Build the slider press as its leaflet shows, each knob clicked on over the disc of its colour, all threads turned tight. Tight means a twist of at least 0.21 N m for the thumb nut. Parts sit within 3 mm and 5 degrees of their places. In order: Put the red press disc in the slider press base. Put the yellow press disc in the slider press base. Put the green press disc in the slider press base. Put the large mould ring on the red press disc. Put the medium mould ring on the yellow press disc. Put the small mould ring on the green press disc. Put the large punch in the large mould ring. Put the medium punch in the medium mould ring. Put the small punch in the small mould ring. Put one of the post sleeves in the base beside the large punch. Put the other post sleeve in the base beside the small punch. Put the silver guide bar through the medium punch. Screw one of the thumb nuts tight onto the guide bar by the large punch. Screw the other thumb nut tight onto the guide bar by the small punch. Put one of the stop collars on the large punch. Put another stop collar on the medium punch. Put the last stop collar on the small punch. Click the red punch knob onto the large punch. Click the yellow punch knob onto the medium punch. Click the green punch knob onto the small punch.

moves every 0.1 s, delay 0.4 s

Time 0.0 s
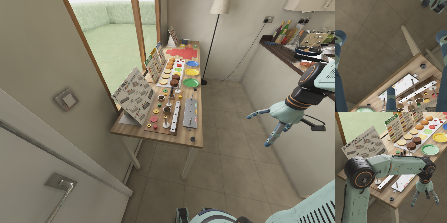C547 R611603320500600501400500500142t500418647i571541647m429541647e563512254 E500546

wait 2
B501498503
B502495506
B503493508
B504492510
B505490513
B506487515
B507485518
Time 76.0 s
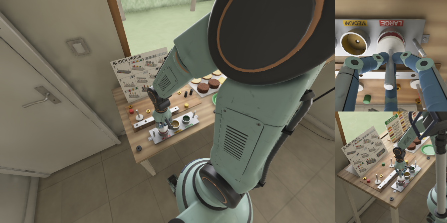C555 R494640325500600500400500504006t500488646i509505646m491505646e528510283 E470555

R500513500
R500512500
R500509500
R500505500
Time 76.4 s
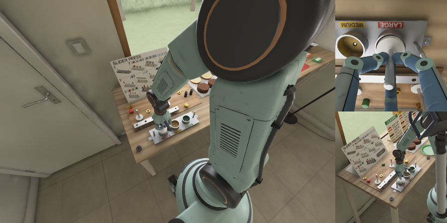C555 R493644325501600500400501504006t500488646i509505646m491505646e526511286 E470555

hold
hold
Rt500506497i493495496m507495496
Rt500499500i499500500m501500500
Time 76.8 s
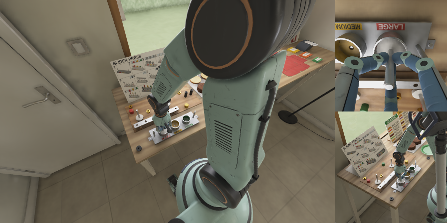C555 R493649325501600500400501504006t500488646i509505646m491505646e523513289 E470555

Rt500498500i502501500m498501500
Rt500496500i503502500m497502500
Rt500494500i507504500m494504500
Rt500494500i507504500m494504500
Rt500498500i505503500
Rm498501500
hold
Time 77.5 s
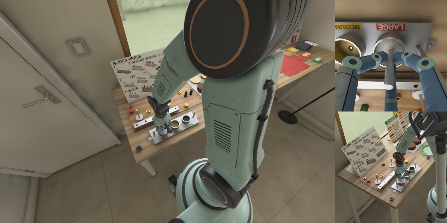C555 R493649325501600500400501504011t500485646i511506646m488506646e522513290 E470555

hold
R500496500
R500489500
R500480500
R500472500
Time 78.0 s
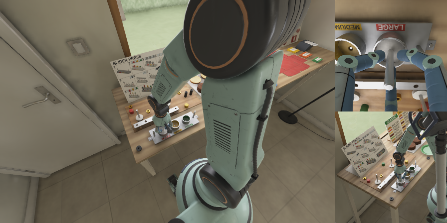C555 R493649325501600500400501504023t500480646i517510646m483510646e522513290 E470555

R499467500
R498465501
R489472508
R473486518
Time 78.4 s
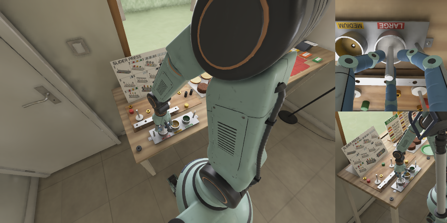C555 R493646325501600500400501504023t500481646i517510646m483510646e525512286 E470555

R461498526
R456504529
R456506528
R456506528
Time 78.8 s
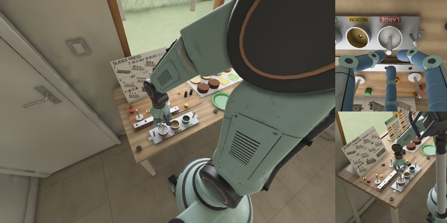C555 R491630326501600500400501504023t500481646i517510646m483510646e531508279 E470555

R457506527501500502500
R460506526
R467505521
R477504515
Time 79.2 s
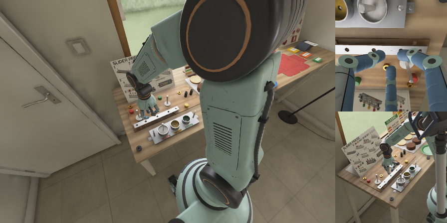C555 R473631338502600500400502504023t500481646i517510646m483510646e519514289 E470555

R487502509
hold
hold
hold
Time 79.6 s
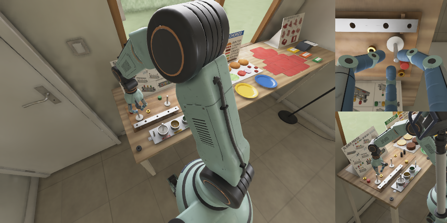C555 R456633349501600500400501504023t500481646i517510646m483510646e508523299 E470555

hold
R500506500
R499513500
R499522500
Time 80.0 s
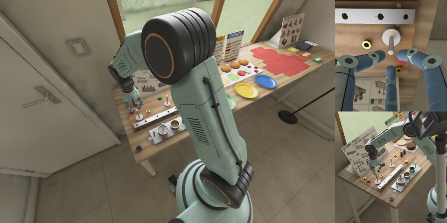C555 R452633351500600500400500504023t500481646i517510646m483510646e506525301 E470555

R499528500
R500530500
R500529500
R500522500
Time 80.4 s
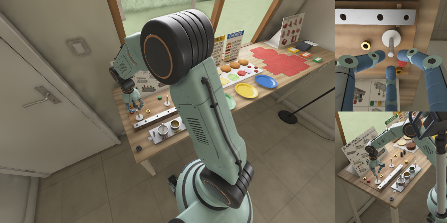C555 R452636351500600500400500504023t500481646i517510646m483510646e505526301 E470555

R500514500
R501506500
hold
R500500500
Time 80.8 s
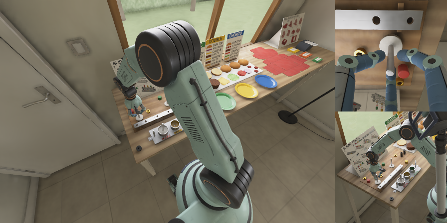C555 R452649351500600500400500504023t500481646i517510646m483510646e501531305 E470555

hold
Rt500504500i497498500m504498500
hold
Rt500504500i496498500m504498500
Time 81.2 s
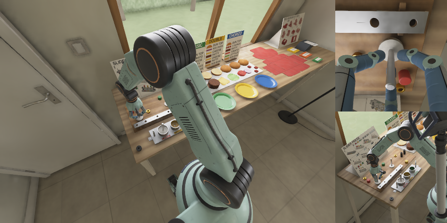C555 R452653351500600500400500504023t500481646i517510646m483510646e499533307 E470555

Rt500504500i496498500m504498500
Rt500504500i496498500m504498500
Rt500504500i496498500m504498500
Rt500504500i496498500m504497500
Rt500501500i499500500m501499500
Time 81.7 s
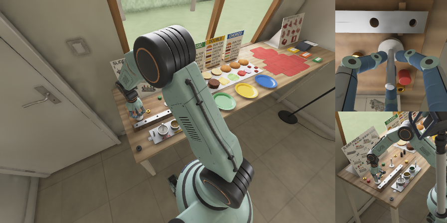C555 R452653351500600500400500504015t500485646i514508646m487508646e499533307 E470555

Rt500505497i494496496m507495495
Rt500509494i488493492m513492491
Rt500512493i484491490m516490489
hold
R500498500i485492491m515491491
R500492500
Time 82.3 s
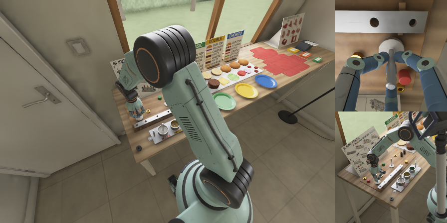C555 R452653351500600500400500504008t500488647i511506647m489506647e500533307 E470555

R500484500
R504474499
R511468497
R524471493
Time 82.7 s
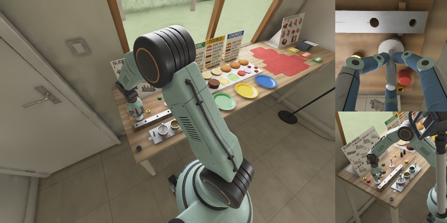C555 R452653351500600500400500504006t500489646i510506646m490506646e500533306 E470555

R537480490499500500500
R546491487
R551498486
R552501486
